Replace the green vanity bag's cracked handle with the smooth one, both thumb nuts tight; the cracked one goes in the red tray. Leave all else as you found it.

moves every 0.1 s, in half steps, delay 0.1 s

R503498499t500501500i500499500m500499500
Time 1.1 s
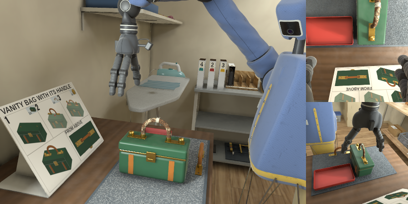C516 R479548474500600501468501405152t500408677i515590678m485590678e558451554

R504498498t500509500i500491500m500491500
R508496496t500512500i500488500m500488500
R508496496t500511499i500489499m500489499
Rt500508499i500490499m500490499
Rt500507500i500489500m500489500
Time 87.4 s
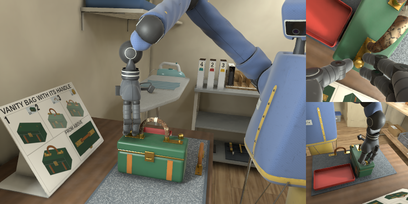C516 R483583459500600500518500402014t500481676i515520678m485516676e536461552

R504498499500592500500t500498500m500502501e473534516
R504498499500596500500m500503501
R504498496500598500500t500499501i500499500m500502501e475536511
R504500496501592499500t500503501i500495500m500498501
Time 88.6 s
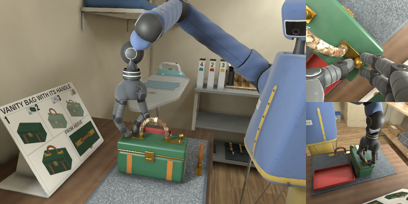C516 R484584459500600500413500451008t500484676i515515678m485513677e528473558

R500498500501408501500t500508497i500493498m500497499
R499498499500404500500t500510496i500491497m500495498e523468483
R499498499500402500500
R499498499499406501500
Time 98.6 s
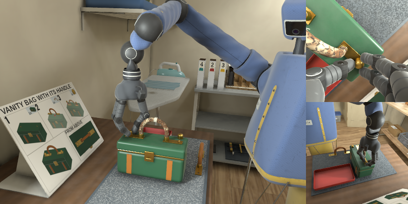C516 R484584459500600500411500455008t500485676i515516678m485515677e527475558

R500498500501416501500t500508497i500494498m500496498
R500498500500406500500t500509497i500493498m500494498e520472489
R499498499500402500500
R499498499499402501500e523468483
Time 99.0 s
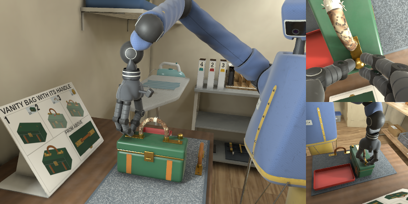C516 R483584459500600500451500413007t500485676i515515677m485515677e531469555

R500498497499410501500t500509496
R500498497500420500500t500508497i500494498m500495498
R500498497500450500500t500503499i500498499m500498499
R501498499t500499500i500501500m500501500
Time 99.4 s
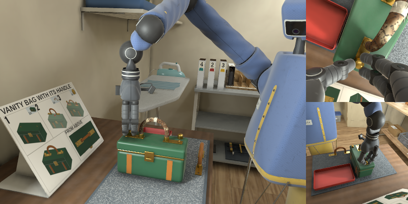C516 R483583459500600500518500402007t500486676i515515677m485515677e536462552

Rt500498500i500502500m500502500
R501498499500504500500t500497500i500503500m500503500
R503498497500526500500t500496500i500503500m500503500e493510501
R504498499500556500500
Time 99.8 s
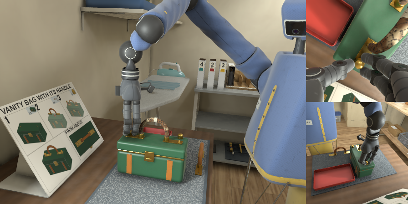C516 R483583459500600500524500403011t500483676i515517678m485517678e536462552

R504498499500580500500e477530514
R504498499500592500500t500498500i500501500m500501500
R504498499501596499500m500501500e473536513
R504498499501596499500t500500501
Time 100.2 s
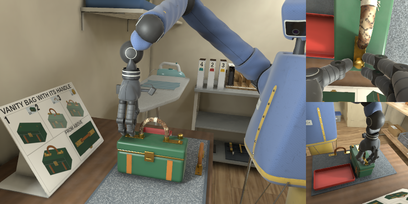C516 R483583459500600500469500405017t500480676i515519678m485519678e532467555

R504500496501592499500t500504500i500496500m500496500e476534507
R504500496500582500500t500504500
R504498496500556500500t500505500i500496500
R503498497500522500500t500501500i500500501m500499500
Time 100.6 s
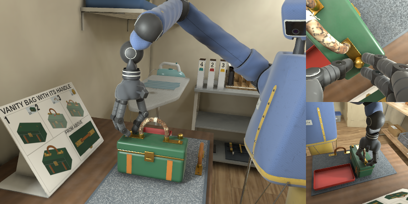C516 R484583459500600500415500447013t500482676i515518678m485517678e527474558

R501498499t500502499i500498499m500499499
Rt500506497i500494498m500496498
R501498499500482500500t500510495i500491496m500493497
R500498500501450501500e511482489
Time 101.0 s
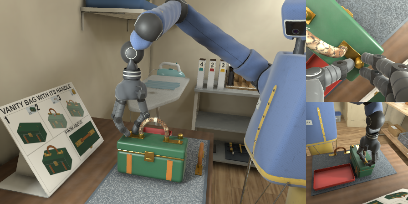C516 R484584459500600500410500456010t500484676i515517678m485515677e526475558

R500498500501424501500t500508497i500493497m500495499
R500496500500408500500t500506498i500494498m500498500e520472486
R500498500500402500500t500508497i500493497m500496499
R500498500501402501500t500509497i500491497m500495498e523468483
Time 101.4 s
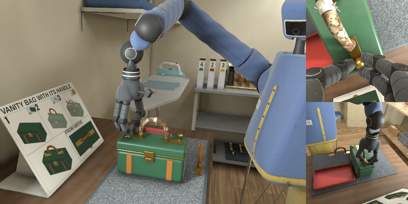C516 R483584459500600500445500417007t500485675i515516677m485514677e530470556

R501498499500408500500
R500498497500416500500m500494498e520474483
R499498499499436501500t500505498i500495498m500497499
R501498499499470501500t500501500i500499500m500500501
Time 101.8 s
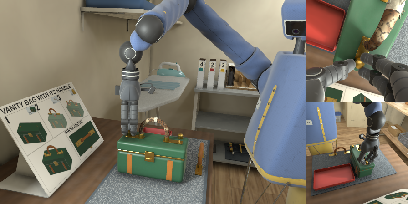C516 R483584459500600500512500401007t500486676i515516677m485514677e535462552

Rt500499500i500502500m500502500
Rt500497500i500503500m500503500
Ri500503499m500503499
Ri500502500
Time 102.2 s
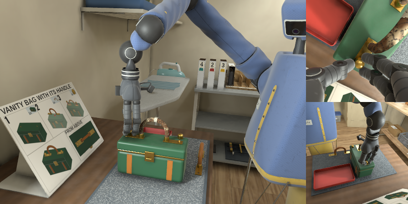C516 R483583459500600500525500403010t500484676i515518678m485515677e536461552

Ri500501500m500502500
R501498499500516500500i500499500
R504498499500544500500i500499500
R504498499501570499500t500498500e482524507
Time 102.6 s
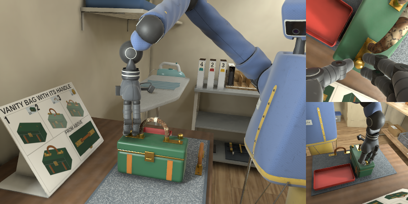C516 R483584459500600500520500402014t500482676i515520678m485518677e536462553

R504498499501588499500t500497500i500501500m500501501
R504498499500596500500m500502501e473536513
R504498499500596500500t500498501
R506498497501594499500t500503501i500496501m500496501e476536507
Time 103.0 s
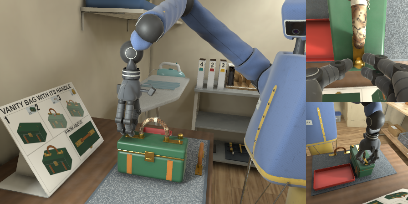C516 R483583459500600500458500409017t500480676i515520677m485519677e531468556

R504500496501586499500i500496501
R503498494500568500500t500505500i500496500m500495500
R503498497500536500500t500501499i500499499m500499499e492512500
Rt500504498i500497498m500498498
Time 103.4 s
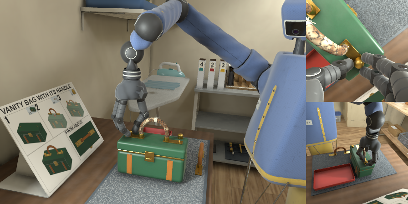C516 R484583459500600500412500452012t500482677i515517679m485516678e527475558

R501498499500502500500t500507497i500495498m500496498
R501498499500492500500t500505498i500495498m500497499
R500498500501462501500t500505498i500495498m500496499
R500498500501432501500m500497499e514480489
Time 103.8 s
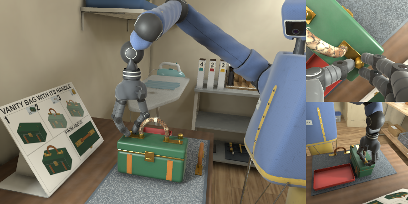C516 R484584459500600500411500454009t500484676i515517678m485514677e527475558

R500498500500414500500t500506498i500494498
R500498500500404500500t500507497i500493498m500496499e520470486
R499498499499400501500t500508496i500492497m500495498
R499498499499404501500t500508497e523470483
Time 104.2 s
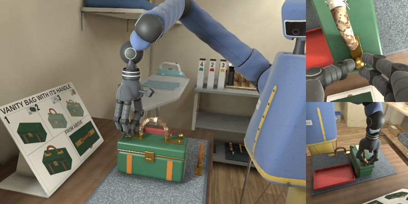C516 R483584459500600500455500411008t500485675i515517678m485513677e531469555

R499498499500412500500t500509497i500491497m500495498
R501496499501426501500t500506498i500493498m500496499
R501498499500458500500t500502499i500498499m500499500
Rt500499500i500501500m500501500
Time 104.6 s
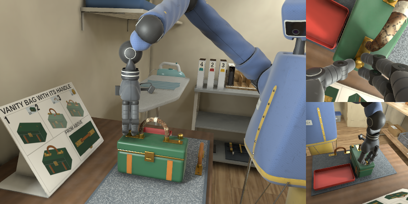C516 R483584459500600500520500402007t500485675i515516678m485513677e536462552

Rt500498500i500502500m500502500
R503498497500506503500t500497500i500503500m500503500
R504498499501532501500
R504498499500562500500e482522510
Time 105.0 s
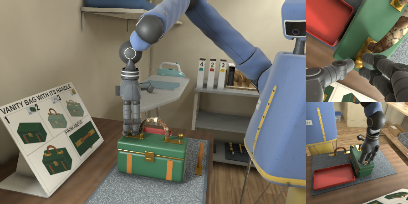C516 R483584459500600500524500403012t500483676i515519678m485515677e536462552

R503498500500582500500i500499500
R504498499500594500500i500499500m500502500e473536516
R504498499500596500500t500499500i500499500
R506498497499596499500t500500501i500498500m500500501e475536511
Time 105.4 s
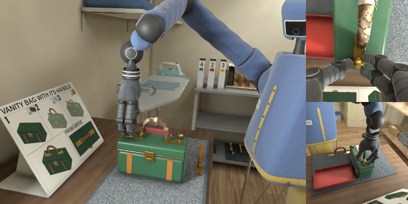C516 R483583459500600500466500406014t500481676i515519678m485517677e532467555

R504498496501590499500t500503501i500496500m500497501
R504500496501578499500i500496500
R503500494500548500500t500501500i500501500m500499500
R501498499500518500500t500502498i500498499m500499499
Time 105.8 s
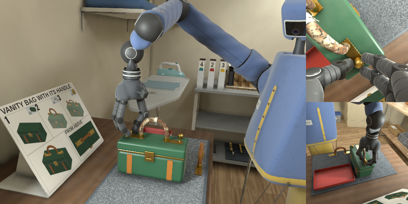C516 R484583459500600500414500449011t500483677i515517678m485516678e527475558

Rt500507497i500495498m500496498
Rt500506497i500495498
R501498499500474500500t500503499i500496499m500498499e507488493
R501498499500442500500t500504499i500495499
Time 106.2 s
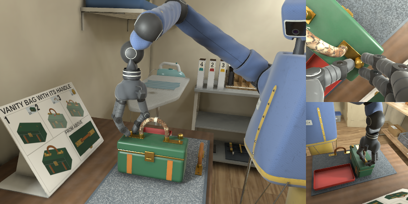C516 R484584459500600500410500456009t500484676i515517678m485514677e526476558

R499498499500420503500t500505498i500494498m500498499
R499498499499408501500t500507498i500493498m500497499e518472487
R500498500500404500500t500508497i500493497m500496499
R500498500501402501500t500509496i500492497m500495498
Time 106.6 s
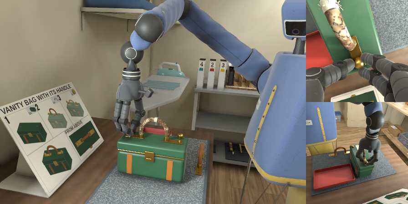C516 R483584459500600500448500415008t500484676i515516678m485513676e530469556

R499498499501408501500e524470482
R499498499500418500500t500508497m500494498
R501498499500444500500t500504499i500496499m500498500
R501498499499476501500t500499500i500501500m500501500
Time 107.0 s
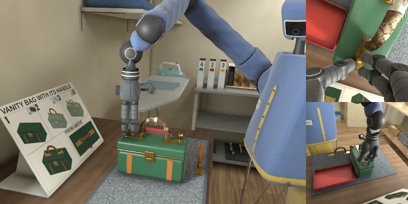C516 R483584459500600500515500401007t500485675i515516677m485513676e535463552

Rt500498500i500502500m500502500
R501498499500502500500t500497500i500503500m500503500
R503498497500522500500m500503500
R504498499500552500500t500498500i500502500e484518507
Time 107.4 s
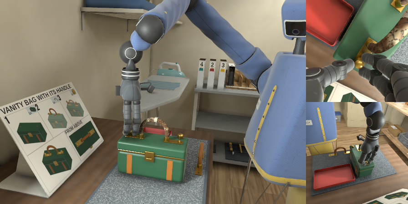C516 R483583459500600500525500403011t500483676i515518678m485515677e536462552

R503498500500576500500i500501500m500502500
R504498499500590500500t500499500m500502500e476532513
R504500499501596499500t500498501m500502501
R506498497501596499500t500498501m500502501e475536508
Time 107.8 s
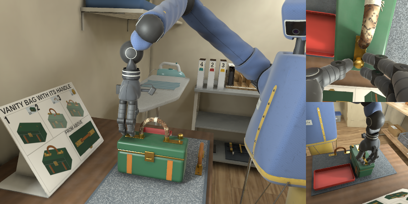C516 R483584459500600500473500404015t500481676i515520678m485517677e532467555

R506498497500592500500t500503501i500496500m500498501
R504498496500584500500t500504500m500496500e479530507
R503498497501562499500t500505500i500496500m500496500
R503498497501530499500t500501500i500501500m500501500
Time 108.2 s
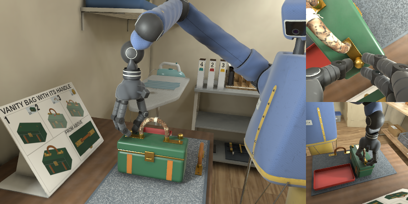C516 R484583459500600500417500444013t500482677i515518678m485517678e527474558

R503498497500508500500t500504498i500497499m500499499
R501498499t500508496i500494497m500495498
R501498499500486500500t500511495i500491497m500492497
R499498499500456500500t500506497i500495498m500496499
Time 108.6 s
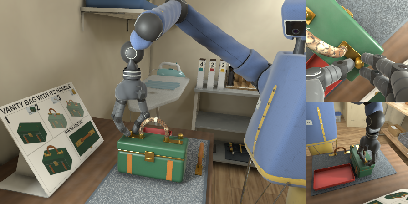C516 R484583459500600500410500456009t500484676i515517678m485515677e526475558

R499498499501428501500t500506498i500494498e516478490
R500498500500410503500t500507497
R500498500500404500500t500509497i500493498m500496499e521468487
R499498499500402500500t500510496i500492497m500495498
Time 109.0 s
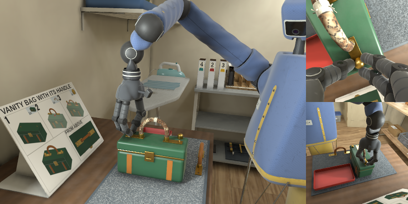C516 R484584459500600500442500419008t500485676i515516677m485514677e529471556

R499498499500404500500m500494498e523470483
R499498499500414500500
R501498499499432501500t500506498i500494498m500496499
R501498499499464501500t500501500i500499500m500499500
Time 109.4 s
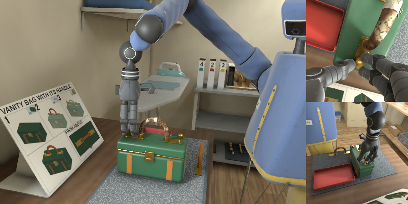C516 R483583459500600500510500400007t500485675i515516677m485514677e535463552

Rt500499500i500501500m500501500
Rt500497500i500502500m500502500
Rt500497500i500503500m500503500
hold
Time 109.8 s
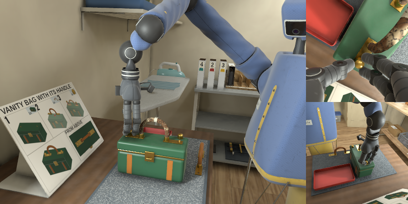C516 R483583459500600500525500403010t500484676i515518678m485515677e536462552

Rm500502500
R503498497500508500500
R504498499500538500500i500499500e490512501
R504498499500566500500t500499500
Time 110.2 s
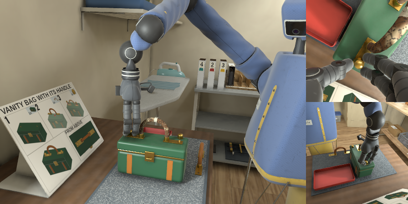C516 R483583459500600500519500402015t500481676i515520678m485518677e535462553

R504498499501584499500t500498500i500499500m500502500
R504498499501594499500t500497500i500501500e475536511
R503498497500598500500
R506498497500596500500t500503501i500496501m500497501e476534510
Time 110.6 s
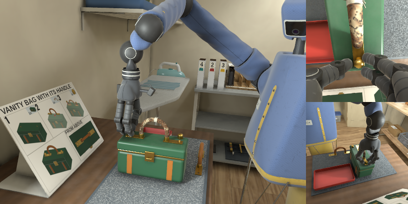C516 R483583459500600500454500411018t500479676i515520678m485519677e531468556

R506500497501586499500i500495500
R504498496501572499500t500504500i500495500
R501498496500544500500t500501500i500498499m500499500
Rt500504499i500496499m500498499
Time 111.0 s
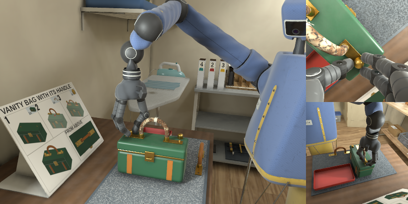C516 R484583459500600500412500453012t500482677i515516678m485516678e527475558

Rt500508497i500494498m500495498
R501498499500496500500
R501498499500468500500t500509496i500492497m500495498e508488492
R500498500501438501500t500508497m500496499
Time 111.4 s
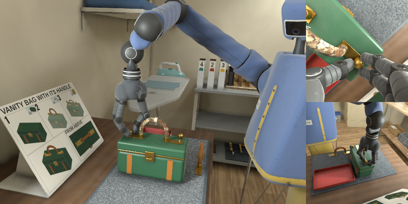C516 R484584459500600500413500451008t500484676i515516678m485513677e526476558

R500498500501416501500t500509497i500492497m500496499
R500498500500406500500t500510496i500490496m500495498e518470487
R500498500500402500500t500511496m500494498
R499498499499402501500t500510496e523470483
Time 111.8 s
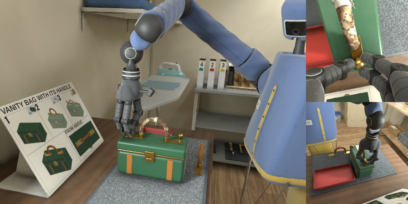C516 R483584459500600500460500408007t500485676i515515678m485513677e530469556

R499498499499410501500
R499498499501422501500t500509496i500491497m500495498
R501498499500450500500t500504499i500496499m500498499
Rt500499500i500501500m500501500
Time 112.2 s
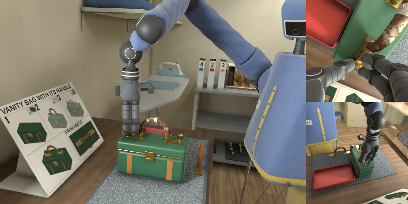C516 R483584459500600500523500403007t500485676i515515678m485513677e535463552

Rt500498500i500502500m500502500
R501498499501504501500t500497500i500503500m500503500
R503498497501528501500t500496500i500503500m500504500e493508501
R504498499500556500500i500503500
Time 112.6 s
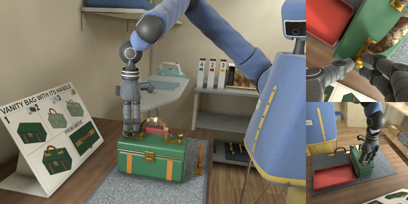C516 R483583459500600500522500402012t500482676i515518678m485515677e536462552

R503498500500578500500e476530516
R504498499500592500500t500499500m500502501
R506498497500596500500t500499500m500502501e475536514
R506500497500598497500t500501500i500499500m500501501
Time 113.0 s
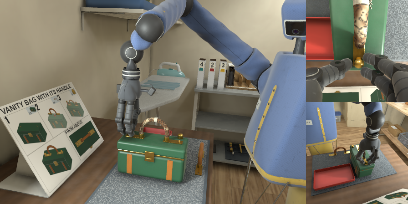C516 R483583459500600500461500408018t500479676i515521678m485518678e531468555

R504498496501590499500t500505500i500494500m500496500e477534506
R504498496500580500500
R504498496500556500500t500505500i500494500m500495500e487518501
R501500499500524500500t500502499i500498499m500499500
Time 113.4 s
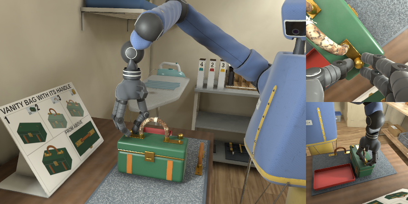C516 R484583459500600500413500450011t500483677i515517679m485516678e527475558

Rt500506497i500495497m500497498
Rt500510495i500493496m500494497e506492492
R501498499500480500500m500494497e521468482
R501496499500450500500t500508497i500494498m500496499
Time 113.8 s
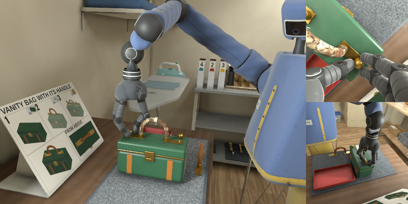C516 R484584459500600500411500454008t500484676i515515677m485513677e527475558

R500496500501424501500t500509497i500493498m500496499e523466483
R499498501501408501500
R500496500500402500500t500509496i500491497m500494498e524468482
R499498499500402500500
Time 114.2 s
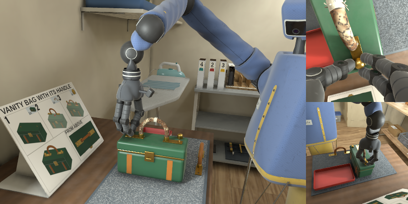C516 R483584459500600500454500411007t500485676i515515678m485514677e533466554

R499498499499406501500
R499496499499416501500
R501496499500438500500t500505498i500495499m500497499
R501498499500470500500t500501500i500499500m500499500
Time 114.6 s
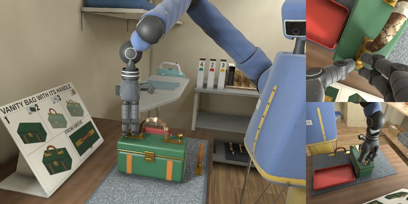C516 R483584459500600500519500402007t500485675i515515677m485513677e538460551

Rt500499500i500501500m500501500
R501498499501502501500t500498500i500503500m500503500
R501498499501518501500t500497500i500504500m500504500
R503498497500546500500
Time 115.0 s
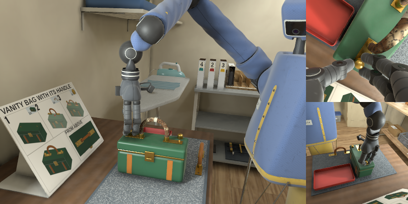C516 R483584459500600500524500403011t500483676i515517678m485515677e538459550

R504498499500570500500m500503500
R506498500500586500500t500498500e473534518
R504498499500596500500t500498500m500502500
R506498497500598500500m500502501e473536513
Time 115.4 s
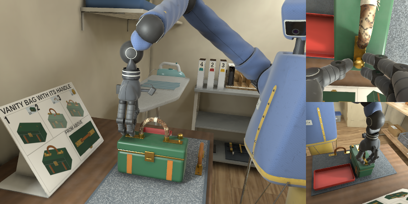C516 R483583459500600500468500405016t500480676i515520678m485518677e534464554

R504498496501594499500t500504501i500495500m500497501
R504498496501584499500t500504501e479532507
R503500497500568500500t500504500i500495500m500495500
R503498497500536500500t500501499i500499499m500499499
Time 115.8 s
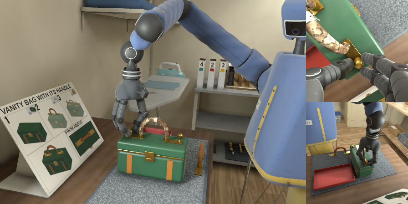C516 R484583459500600500415500447012t500482677i515516678m485517678e529471557

R503498497500510500500t500506497i500497498m500497498
Rt500510496i500494497m500495497
R501498499500492500500t500510496i500493498m500494498
R500498500500462500500t500507497i500495498m500496499e508486492
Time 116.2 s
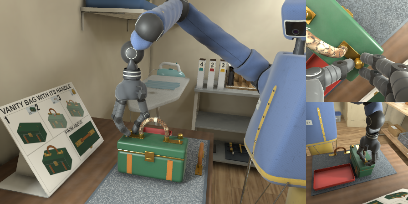C516 R484584459500600500411500455008t500484676i515516677m485514677e528473557

R500498500501432501500i500494498
R500498500501414501500t500508497i500493498m500496499
R499498499500404500500t500509496i500492497m500494498e521470484
R499498499500402500500
